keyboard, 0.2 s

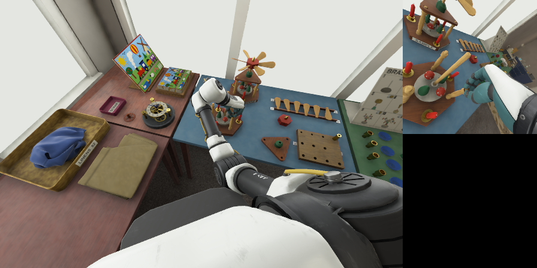R 156 581 500, 13 99 -7, 92 -10 37, 0, tips 15 39 125, 23 54 125, 6 53 126, -10 42 57, -21 41 52. Base. Camera 732, 0 83 55, 100 0 0

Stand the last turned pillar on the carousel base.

> f7 s1 x1
